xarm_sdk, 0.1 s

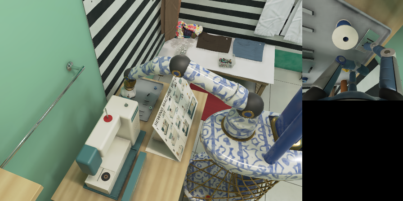R 661 -204 28, 18 -6 -98, 92 -33 19, 55, tips 0 28 102, 34 20 147, -34 20 147. Base. Camera 391 650 1102, 9 -63 -77, -99 -13 -1
arm.set_servo_cartesian([660.7, -204.2, 27.5, 168.8, 0.0, 70.2])
arm.set_gripper_position(331)
arm.move_thumb(0.0, 28.5, 102.0)
arm.move_index(34.1, 19.9, 146.5)
arm.move_middle(-33.6, 19.6, 146.8)
base.move(0.0, 0.0, 0.0)

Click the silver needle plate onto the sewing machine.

arm.set_servo_cartesian([664.1, -202.4, 28.2, 169.6, 0.0, 70.4])
arm.set_gripper_position(367)
arm.move_index(38.6, 22.4, 146.5)
arm.move_middle(-37.7, 22.1, 146.8)
base.move(0.2, 0.0, 0.0)
